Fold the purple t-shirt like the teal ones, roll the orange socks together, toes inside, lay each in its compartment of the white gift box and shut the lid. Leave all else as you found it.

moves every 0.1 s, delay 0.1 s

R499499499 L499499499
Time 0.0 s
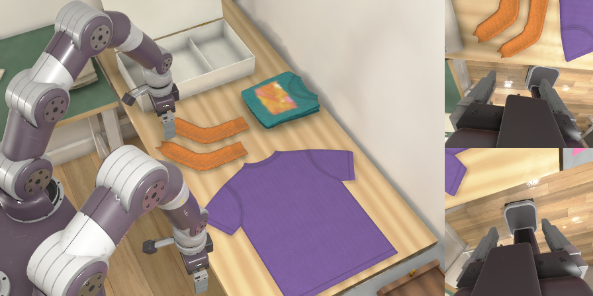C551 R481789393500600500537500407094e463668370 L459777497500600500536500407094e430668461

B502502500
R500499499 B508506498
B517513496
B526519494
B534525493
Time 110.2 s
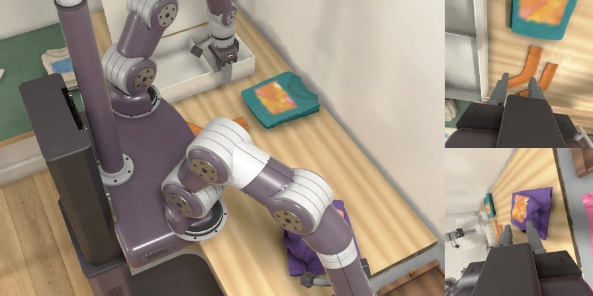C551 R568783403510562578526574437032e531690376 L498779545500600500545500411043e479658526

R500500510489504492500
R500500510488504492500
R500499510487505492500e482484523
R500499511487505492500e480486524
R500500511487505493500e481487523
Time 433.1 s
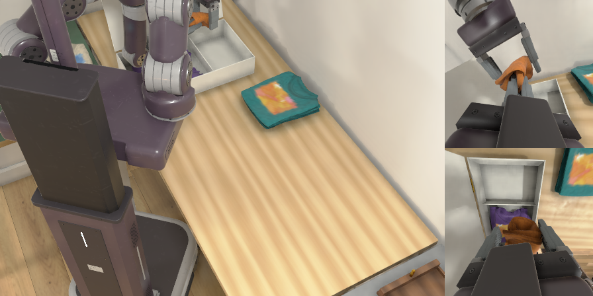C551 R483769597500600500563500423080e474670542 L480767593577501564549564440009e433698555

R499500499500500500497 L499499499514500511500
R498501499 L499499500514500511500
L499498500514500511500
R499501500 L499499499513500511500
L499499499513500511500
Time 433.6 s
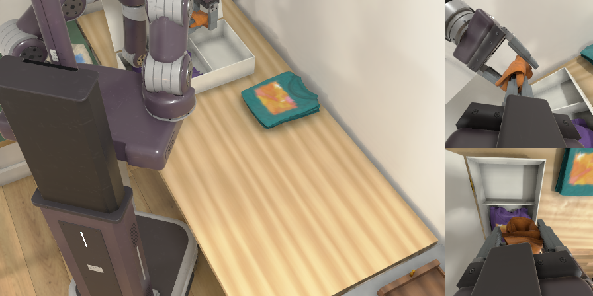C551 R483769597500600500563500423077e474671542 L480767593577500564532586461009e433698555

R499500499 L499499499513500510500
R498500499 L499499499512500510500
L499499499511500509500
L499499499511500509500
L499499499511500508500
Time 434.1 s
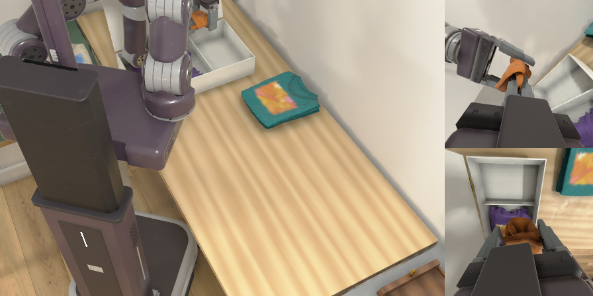C551 R483770597500600500563500423077e474671543 L480767593577500564516597481009e433698555

L499499499509500507500
L499499499505500505500
hold
R499499499
hold
L499499499501501500500
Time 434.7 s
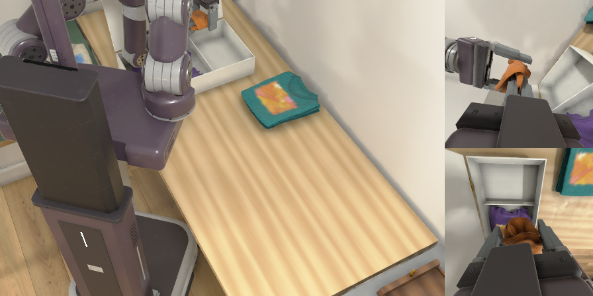C551 R483770597500600500563500423077e474671543 L480767593577501564509599489009e433698555

hold
hold
hold
L499499499504500503500
L499499499507500506500
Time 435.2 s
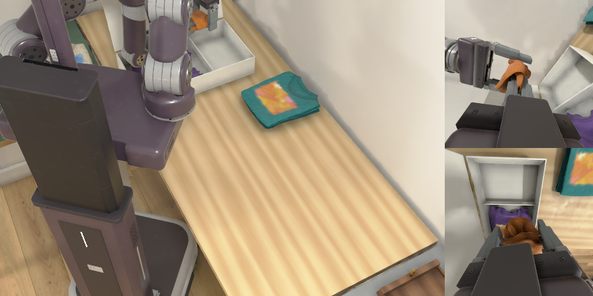C551 R483770597500600500563500423077e474671543 L480767593577500563507599491009e433698555

L500499499509500508500
R499500499 L500499499510500508500
L499499500511500509500
L499499499512500509500
R500499498 L499499499512500509500
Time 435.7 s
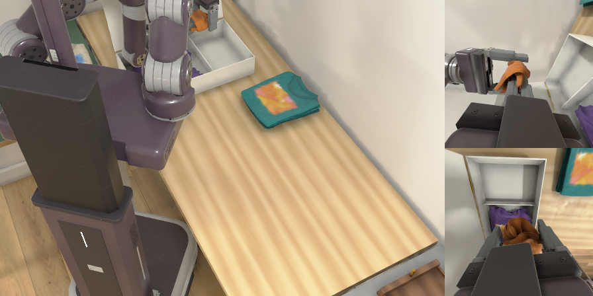C551 R483770597500600500563500423077e474671543 L480766593577500563492599509009e433698555

R500500498 L499499499512500510500
L499499499512500510500
L499499499513500510500
R499500499 L499499499513500511500
L499499499513500511500
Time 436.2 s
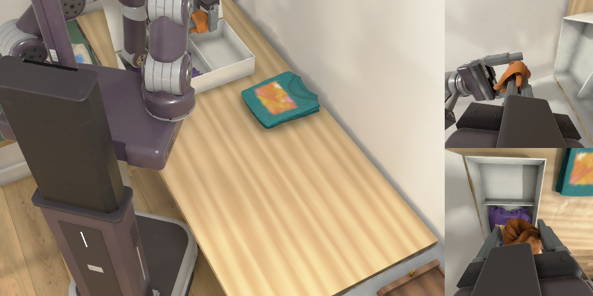C551 R483771597500600500563500423077e474671543 L480766593577500564474592531009e433698555

L499499499513500511500
R499500499500500500497 L499499499514500511500
L499499499514500511500
R499501499 L499499500513500510500
R499501499 L499499500513500510500
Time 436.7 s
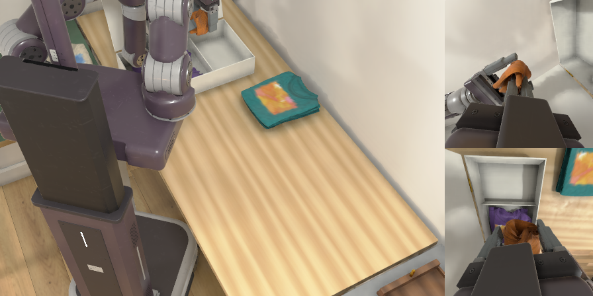C551 R483771597500600500563500423074e474672543 L480767593577500564459577550009e433698555

R499501499501500500496 L499499499513500510500
R499501499 L499499499512500510500
R500501499500500499497 L499499499512500510500
R499501499 L499499499512500510500
R499501499500500500497 L499499499512500509500
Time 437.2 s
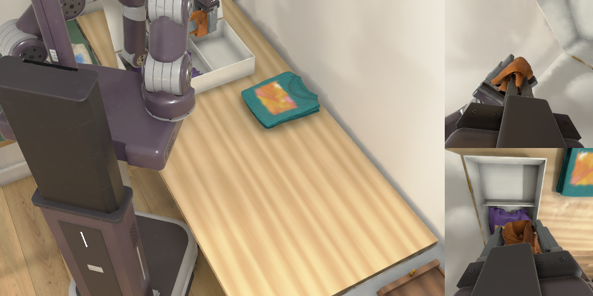C551 R483772597500600500563500423067e474672543 L480767593577500564447555564009e433698555

R499501499 L499499499511500509500
R499501499500500500496 L499499499510500509500
R499502499 L500499499510500508500
R499502499500500500493 L499499499509500507500
R499502499500500500494 L499499499505500504500
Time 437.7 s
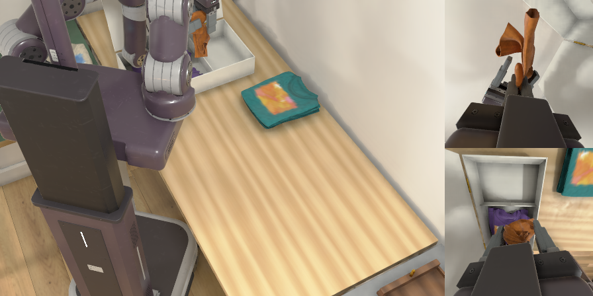C551 R483774597500600500563500423053e474673544 L480767593577500564440533573009e433698554

R499502499500500500495
hold
R499501499
hold
R499501499
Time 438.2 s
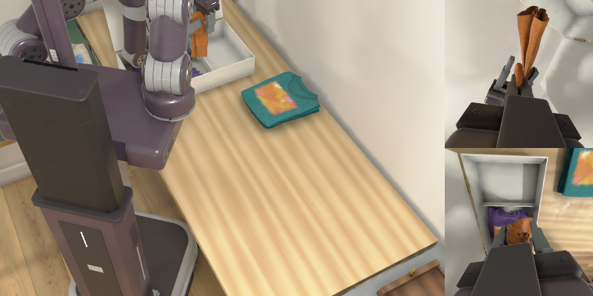C551 R483775597500600500563500423048e475673544 L480767593577500564439530574009e433698554

hold
hold
hold
hold
hold
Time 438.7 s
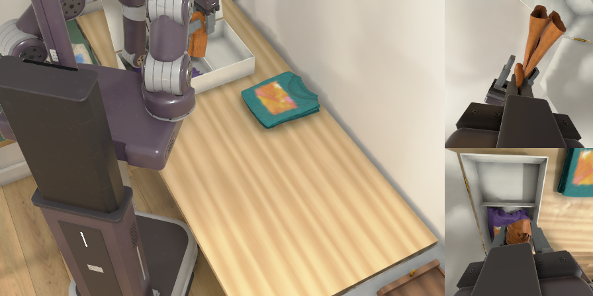C551 R483775597500600500563500423048e475674544 L480767593577500564439530573009e433698554

hold
hold
hold
hold
hold
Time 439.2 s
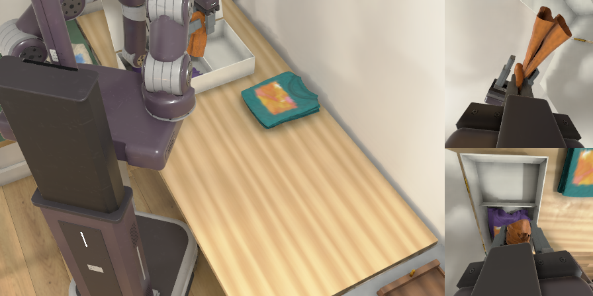C551 R483775597500600500563500423048e475674544 L480767593577500564439530573009e433698554

hold
hold
hold
hold
hold
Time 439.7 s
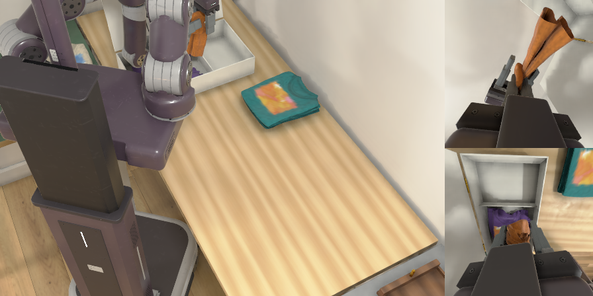C551 R483775597500600500563500423048e475674544 L480767593577500564439530573009e433698554

hold
hold
hold
hold
hold
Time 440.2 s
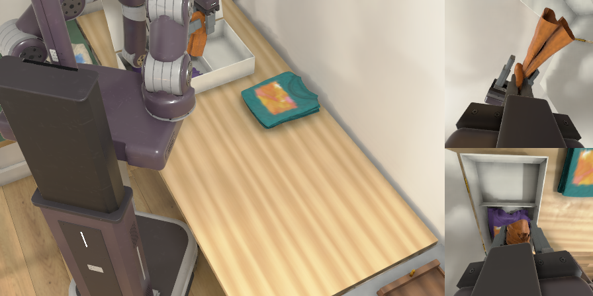C551 R483775597500600500563500423048e475674544 L480767593577500564439530573009e433698554

R499499499500500500495 L499499500502500501500
R499499499500500500488 L499499500503500502500
L499499499503500502500
R498499499500500500491 L499499499503500503500
R498499498 L499499499503500503500
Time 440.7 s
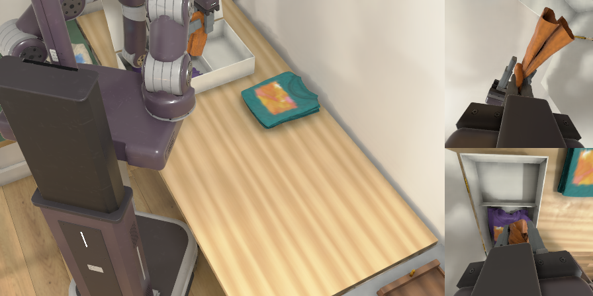C551 R483775597500600500563500423027e475674544 L480767593577500564438525575009e433698554

R499499498501500500492 L499499499503500503500
L499499499503500502500
L499499500503500502500
R499499499
hold
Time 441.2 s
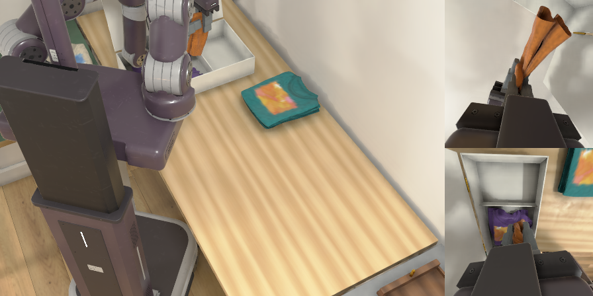C551 R483775597500600501563501423019e475673544 L480767593577501563438519576009e433698555

hold
R499499498500500499497
hold
hold
hold
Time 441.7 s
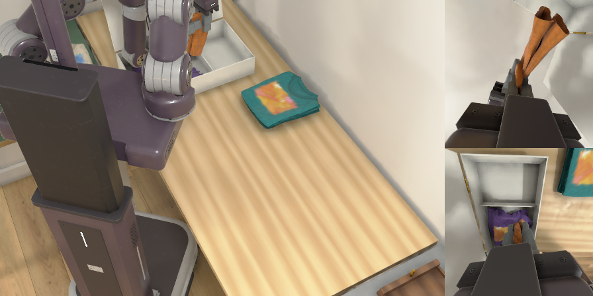C551 R483775597500600500563500422017e474673544 L480767593577501563438519576009e432698555

R499499499500500500491
R499499499500500500491
R499499498500500500494
R499499498500499500494
R499499498500499501494
hold
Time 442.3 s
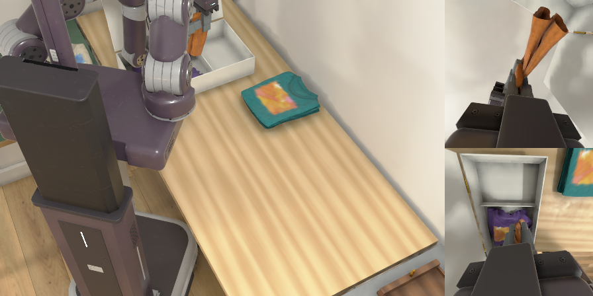C551 R483775597501600500563499423012e474673544 L480767593577500563438519576009e432698555

hold
hold
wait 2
L499499500500500500508
hold
R499499499 L499499500500499499510
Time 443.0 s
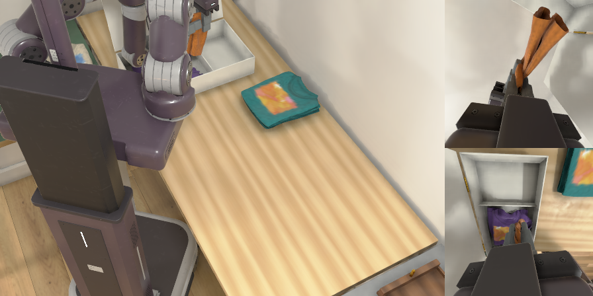C551 R483775597500600500564500423012e474673544 L480767593578501563438519576010e432698555

L499499500500499499500
L499499499
hold
L499499499500500500509
L499499499
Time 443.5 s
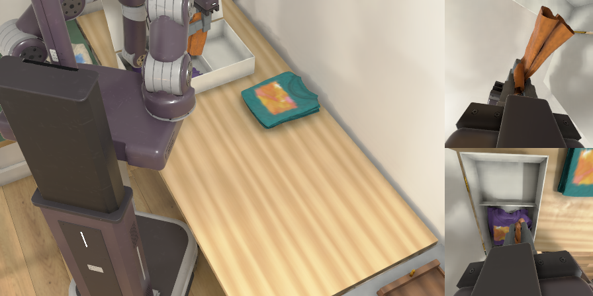C551 R483775597500600500564500423012e474673544 L480767593577500564438519576030e433699555

hold
hold
L497499498500500500503
L495499496
L493499494499500499500
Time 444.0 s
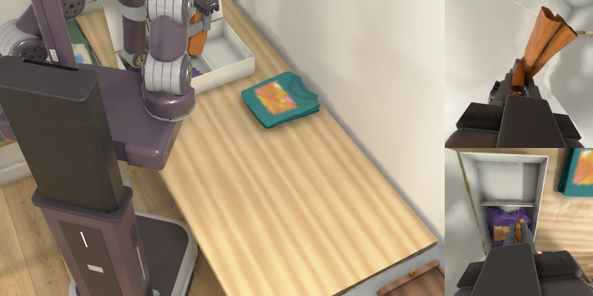C551 R483775597500600500564500423012e474673544 L479767593577500564437519576033e432698555

L490499492
L488499490499500499503
L488499490499500498500
L489499490497500497500
L489499490495500496500
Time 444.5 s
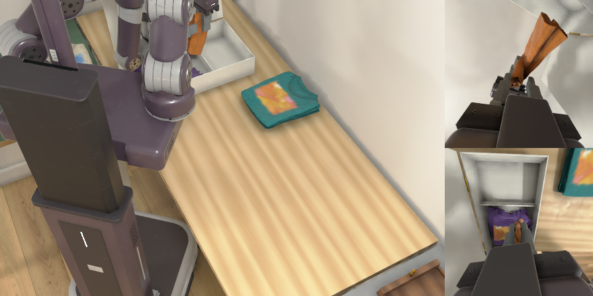C551 R483775597500600500564500423012e474673544 L474767588577500564438523575036e432699554

L489498491494500495500
L489499491493500493500
L490500492493500493503
Re500502501 L492500494494500494500e503503502
L495499496493500495500
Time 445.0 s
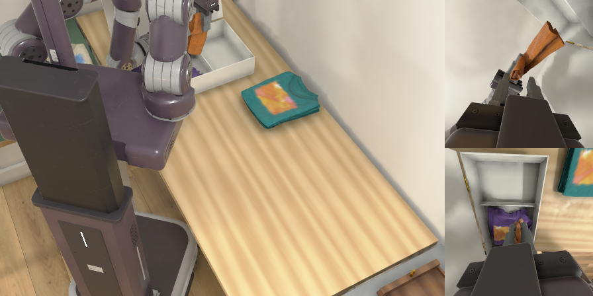C551 R483775596500600500564500423012e474674544 L469767584577500563441539571039e432699553

L497499498491500493500
L498499498489500491500
L498499499489500490500
L498499499488500490500
L498500499488500490500
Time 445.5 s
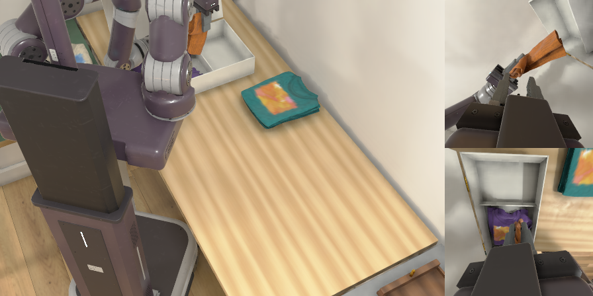C551 R483775597500600500564500423012e474674544 L468767584577500563448558563039e432699554

L499500498488500489500
L499499498487500489500
L498499498487500490500
L498499499487499490500
L499499499487499489503
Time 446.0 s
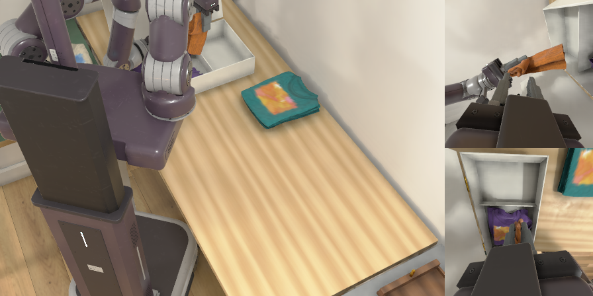C551 R483775597500600500564500423012e474674544 L468767583577501563461580546039e432700554

L499499498487500489500
L498499498487500489500
L498499499487500489500
L499499499486500488500
L499499499486500488500
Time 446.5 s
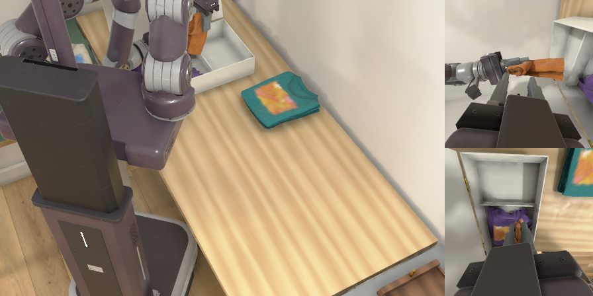C551 R483775597500600500564500423012e474674544 L467767583577500563479595525042e432700553

L499499499486500489500
L498499499487500489500
L498500499486500488500
L499500499486500488500
L499499499486500488500
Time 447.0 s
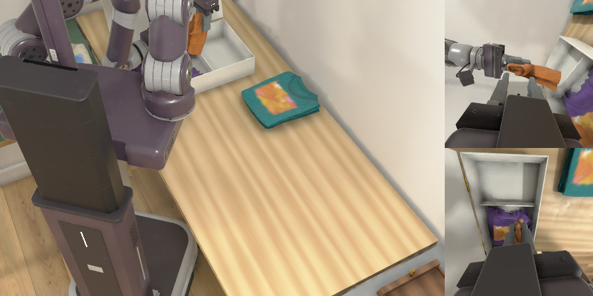C551 R483775597500600500564500423012e474674544 L467767583577500563501600499042e432700553

L499499499486500489500
L499499499486500489503
L499499499486500488500
L499499499486500488500
L500499499486500489500
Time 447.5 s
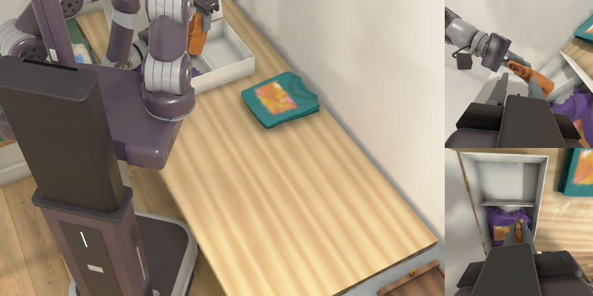C551 R483775597500600500564500423012e474674544 L467767583577500563522594473045e432700553

L500499499486500489500
L499500499486500488500
L499500500486500488500
L499499500486500489500
L500499500487500489500
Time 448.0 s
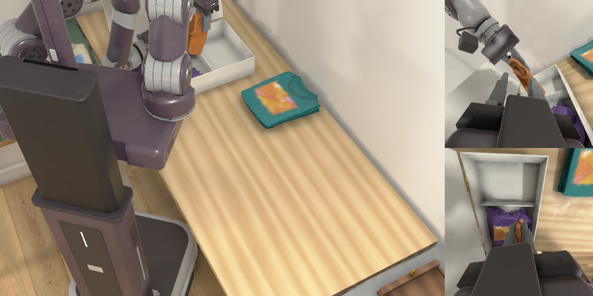C551 R483775597500600500564500423012e474674544 L467767583577500563540577450045e432700553

L500500499487499489500
L500500499486500489500
L500499499486500489500
L499499500487500489500
L499499500487500489500
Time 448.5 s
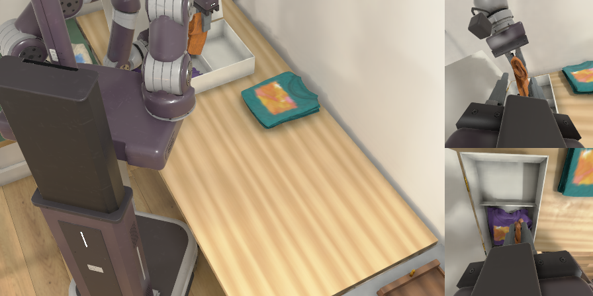C551 R483775597500600500564500423012e474674544 L468767583577500563554552434045e432700553

L500500500487500489503
L500499500487500489500
L500499500487500490500
L500499500488500490500
L500499500488500490500
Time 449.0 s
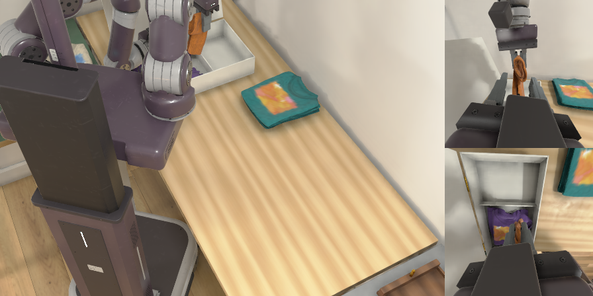C551 R483775597500600500564500423012e474674544 L468767583577501563561524425048e432700553

L500499500488500490500
L500499500488500490500
L500499499489500490500
L500499499491500492500
hold
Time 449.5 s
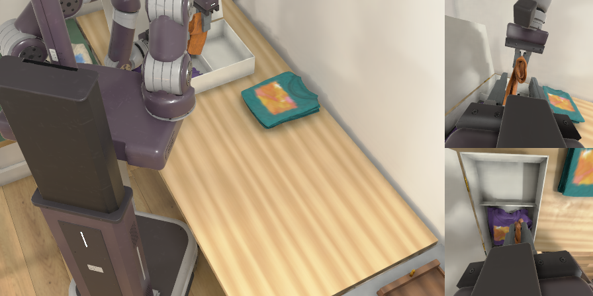C551 R483775597500600500564500423012e474674544 L468767584577500563563496423048e432700553

hold
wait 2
L500499500
L502499501500500500503
L504499503499500499500
L505499503498500499503
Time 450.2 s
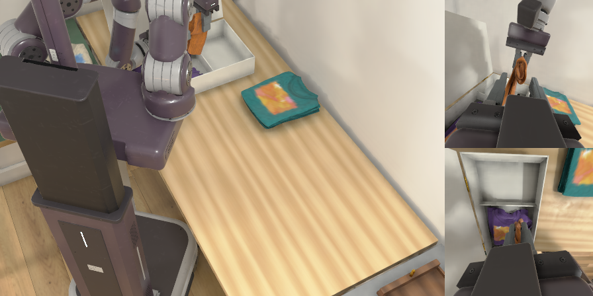C551 R483775597500600500564500423012e474674544 L469767584577500563563493423051e432700553

L506499504498500499500
L507499504499500499500
L507499505499500499500
L507499505499500499500
L507499506499500499500
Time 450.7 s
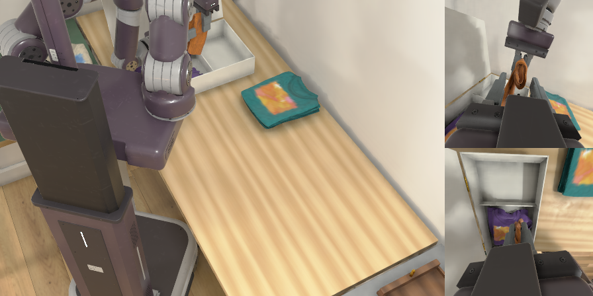C551 R483775597500600500564500423012e474674544 L473767587577500563563489423052e432699553

L508499506499500499500
L508499507499500499500
L507499506499500499497
L506499505
L504499504499500500495
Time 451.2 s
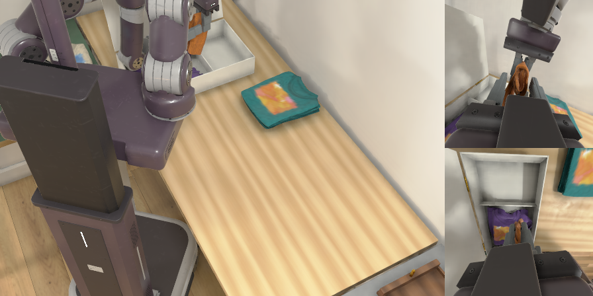C551 R483775597500600500564500423012e474674544 L478767591577500563563487423049e432699554

L503499503
L502499502500500500492
L501499502
hold
hold
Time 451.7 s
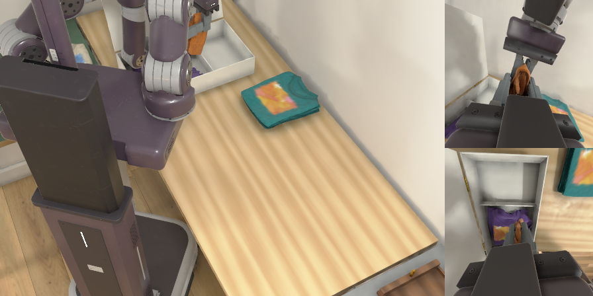C551 R483775597500600500564500423012e474673544 L480767593577500563563486423036e432699554

L499499499500500500490
hold
hold
hold
L499499499500500500492
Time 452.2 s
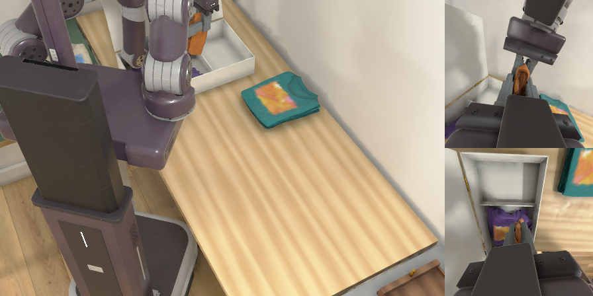C551 R483775597500600500564500423012e474674544 L480767593577500563563486423026e432699554

hold
L499499499500500500496
hold
L499499500500500500497
hold
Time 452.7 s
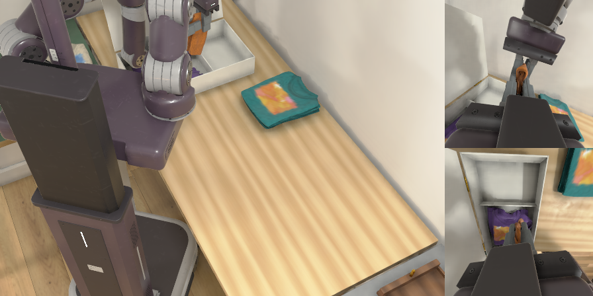C551 R483775597500600500564500423012e474674544 L480767593577500563563486423013e432699554

hold
L499499499500500499494
L499499499500500499494
L499499500500499500495
L499499500500499500495
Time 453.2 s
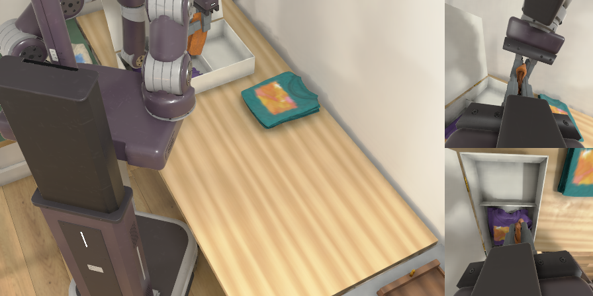C551 R483775597500600500564500423012e474674544 L480767593577500563563486423010e432699554

L499499500500500500495
hold
hold
hold
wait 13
R499499499500500500510
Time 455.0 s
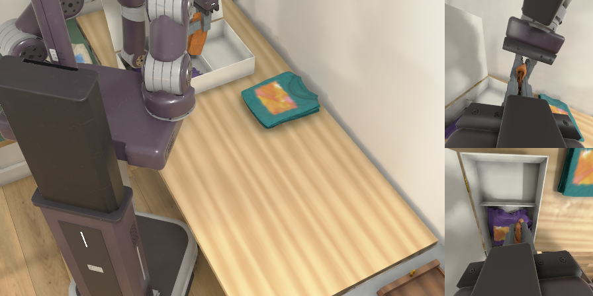C551 R483775597500600500564500423012e474674544 L480767593577500563563486423009e432699554

R499499499500500500503
R499499499501500500522
hold
R499498499
hold
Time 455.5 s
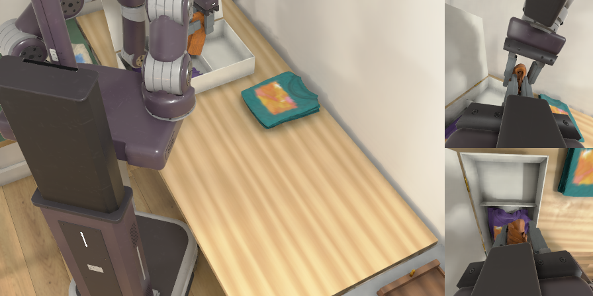C551 R483775597500600500564500423044e474673544 L480767593577500563563486424009e432699554

R499498499500500500521
hold
R500498499500500500508
R500497500
R499495500500500500508 L499499499501500501500
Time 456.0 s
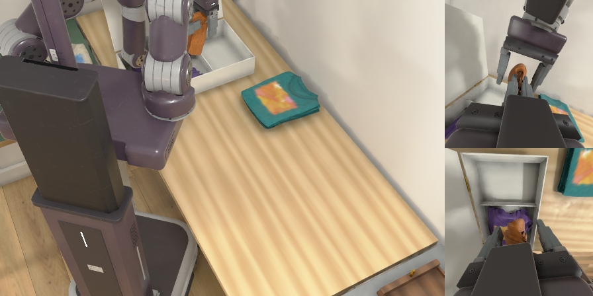C551 R483775597500600500564500423073e474673543 L480767593577500563563486424009e432699554

R499493499 L499499499504500503500
R499492499500500499505 L499499499508500506500
R500491500 L499499499510500508500
R499490500500500500504 L499499499511500509500
R499489500 L499499499511500509500
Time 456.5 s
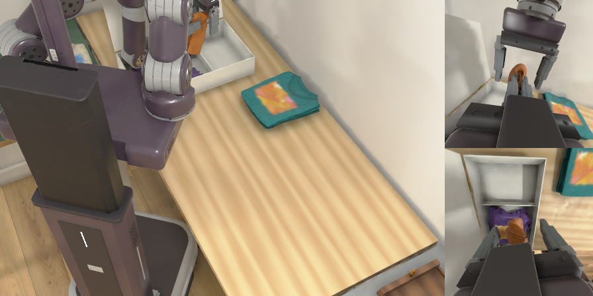C551 R483772597500600500563500423086e474672543 L480767593577500564564499423009e432699554

R500490499 L499499499511500509500
R500491499 L499498499511500509500
R499492500 L499498499512500510500
R499492500 L499499499513500510500
R499493500 L499499499513500510500
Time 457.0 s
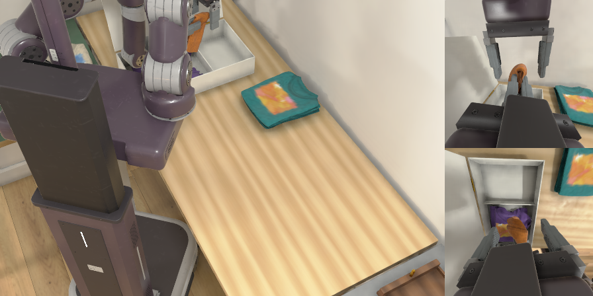C551 R483767597500600500564500423090e474669541 L480767593577500564562525425009e432698554

R499493499 L499499500513500510500
R499493500 L499499500513500511500
R499493500 L499499499513500511500
R499494500 L499499499513500511500
R499494499 L499499499514500511500
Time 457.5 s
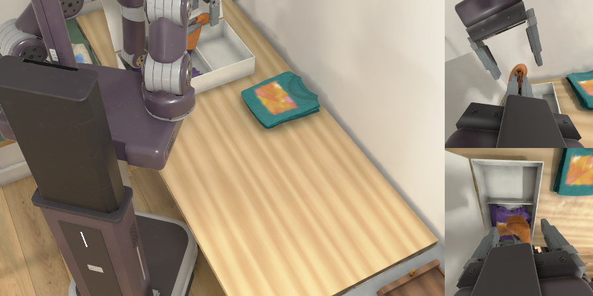C551 R483763597500600500564500423090e474668540 L480767593577500564553556436009e432699554

R499495499 L499499499514500512500
R499495500 L499499499514500512500
R499496500 L499499499515500512500
R499497499 L499499499515501512500
R499498499 L499499499515501512500
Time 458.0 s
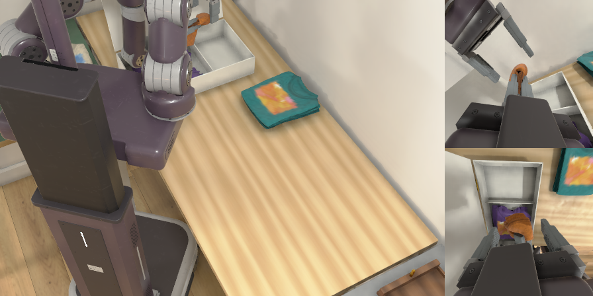C551 R483761598500600500564500423090e474667540 L480767593577500564540578452009e432699554

L499499499515500512500
L499499499515500512500
L500499499515500512500
L500499500515500512500
L499499499515500512500
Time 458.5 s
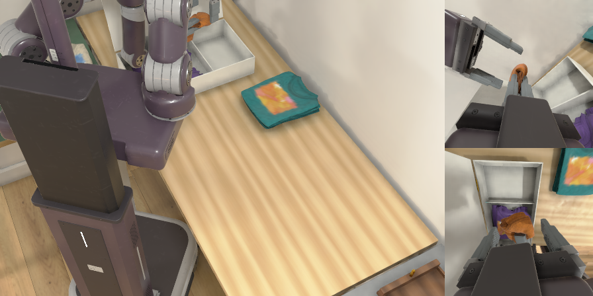C551 R483761597500600500564500423090e474667539 L480767593577500563520595475009e432699554

L499499499515500512500
L499499499515500512500
L499499499515500512500
L499499499515500512500
L499499499515500512500
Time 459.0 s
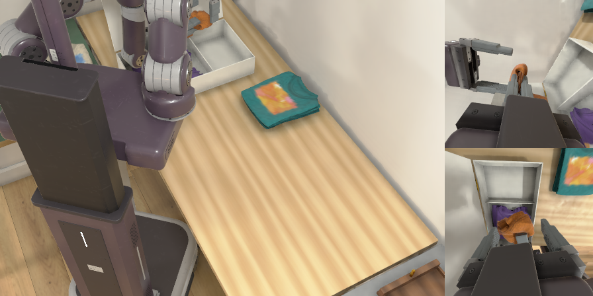C551 R483761597500600500564500423090e474667539 L480767593577500563498600502009e432699554

L499499499515500512500
L499499499515500512500
L499499500515500512500
L499499500515500512500
L499499499514500512500
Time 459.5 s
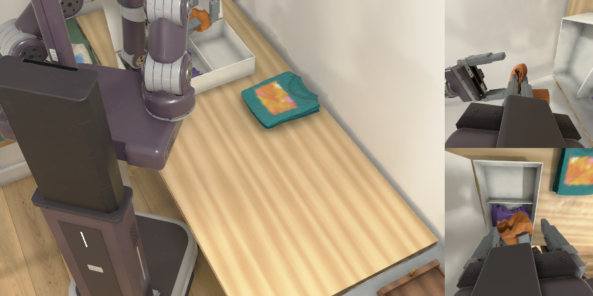C551 R483761597500600500564500423090e474667539 L480767593577500564474591531009e432699554

L499499499514500512500
L499499499514500511500
L499499499514500511500
L499499499513500511500
L499499499513500511500
